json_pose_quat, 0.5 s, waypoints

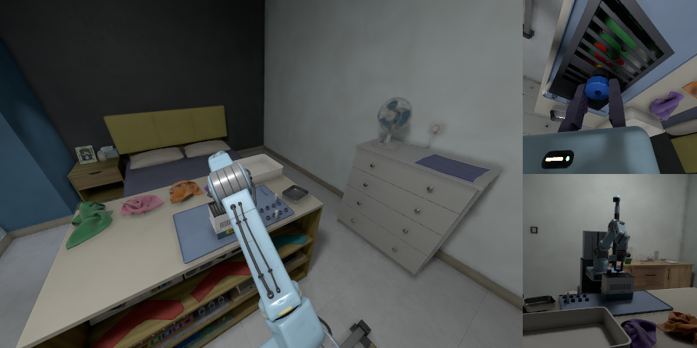R 696 -61 195, 1 0 -100, 65 76 0, 31. Base. Camera 17 138 728, 74 -44 -50, -51 -86 0
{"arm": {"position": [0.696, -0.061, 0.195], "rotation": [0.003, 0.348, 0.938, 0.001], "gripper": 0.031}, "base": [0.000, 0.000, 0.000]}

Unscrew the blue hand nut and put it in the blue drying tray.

{"arm": {"position": [0.680, -0.059, 0.195], "rotation": [-0.001, -0.180, 0.984, -0.002], "gripper": 0.001}}
